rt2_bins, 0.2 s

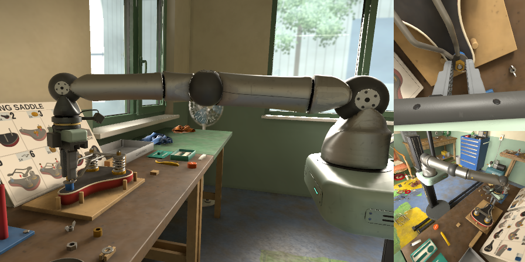R 754 163 93, 0 0 -100, -93 37 0, 18. Base. Camera 270 707 313, 24 -96 -15, -97 -25 3

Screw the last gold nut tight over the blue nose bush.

0 128 128 128 127 129 214 213 128 128 128
